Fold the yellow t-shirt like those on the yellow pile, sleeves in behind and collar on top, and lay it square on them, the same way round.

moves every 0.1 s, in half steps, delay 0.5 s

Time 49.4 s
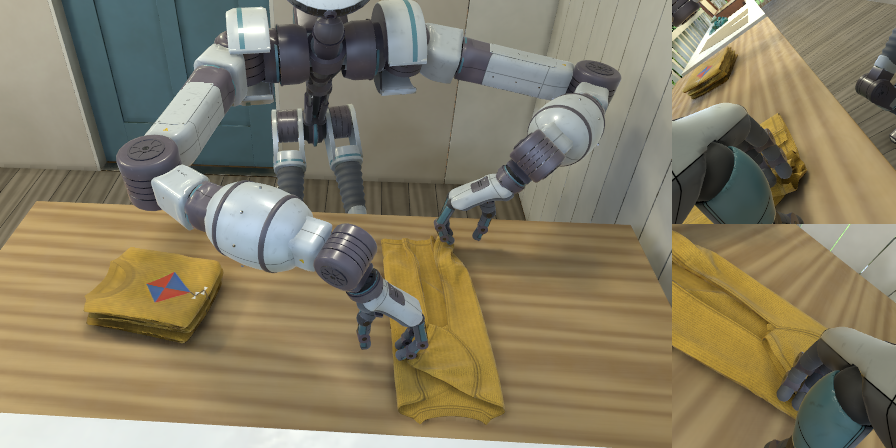C538 R527724444482598500598518500047t522525654i530592655m506592655e415664500 L576721521500600500600500500043t521473653i530410655m506410654e666675609

hold
hold
hold
L496500500t500499500i500501500m500501500
L491500500
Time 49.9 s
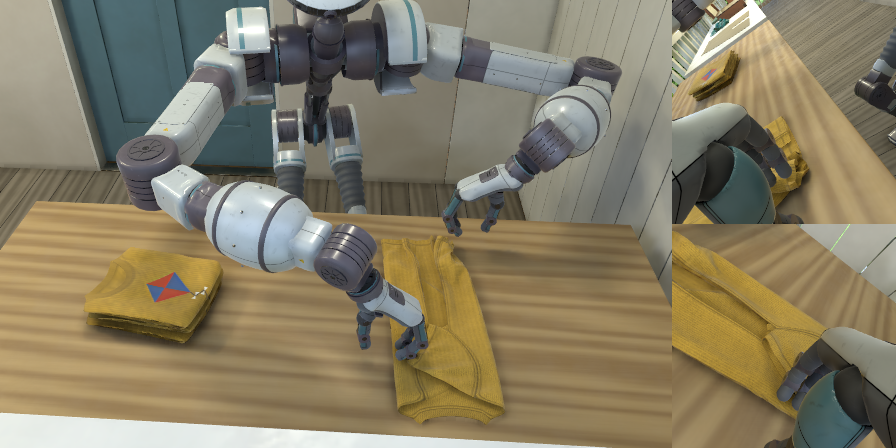C538 R527724444482598500598518500047t522525654i530592655m506592655e415664500 L580715521500600500600500500044t521474653i530410655m506410654e667672611

L481500502e497498488
L472502501m500501500e499498487
L466502502
L466504502
L466506502
L466508502
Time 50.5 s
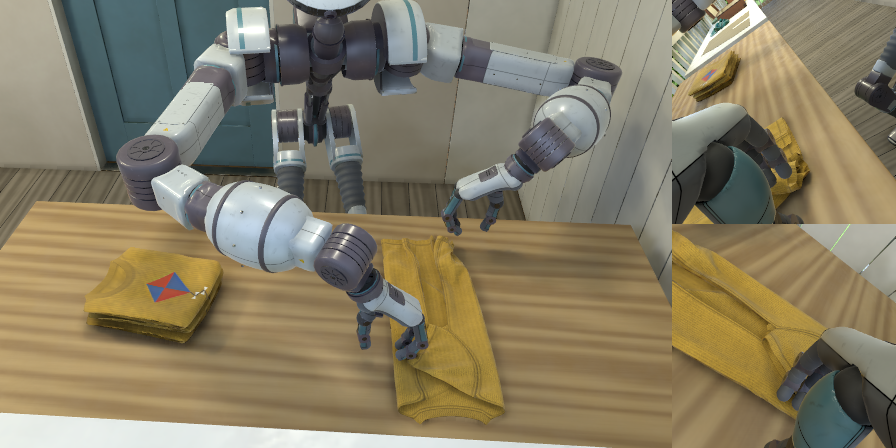C538 R527724444482598500598518500047t522525654i530592655m506592655e415664500 L579715521500600500600500500043t521473653i530411655m506410654e666673610

L466510502
L468512501
L471518500
L476524500
L487528499
